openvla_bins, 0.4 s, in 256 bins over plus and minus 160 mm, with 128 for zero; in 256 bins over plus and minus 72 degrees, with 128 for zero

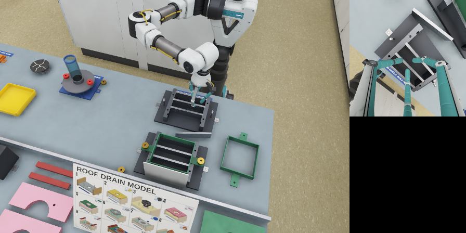R 105 -72 1162, -5 56 82, -100 0 -6, 32, tips 0 -23 199, 19 11 199, -20 11 200. Base. Camera 1861, 5 -56 -83

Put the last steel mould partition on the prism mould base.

132 146 116 131 92 74 47 128 128 128 128 128 128 128 128 128 128 128 128
